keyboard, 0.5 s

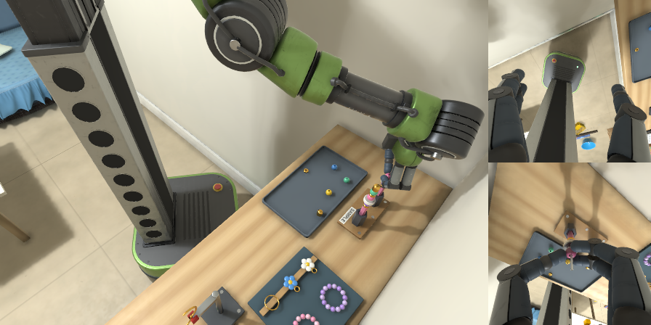R 310 555 412, -2 100 2, -12 2 -99, 5, tips 0 -12 129, 12 10 130, -12 10 130. L 20 414 765, 2 100 -1, 30 -2 -95, 126, tips 0 75 145, 12 -74 147, -12 -74 147. Base. Camera 669, -2 77 64, 100 3 0

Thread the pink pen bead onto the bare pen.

R> f1 z7 thumb 0 -6 1 index 0 6 1 middle 0 6 1
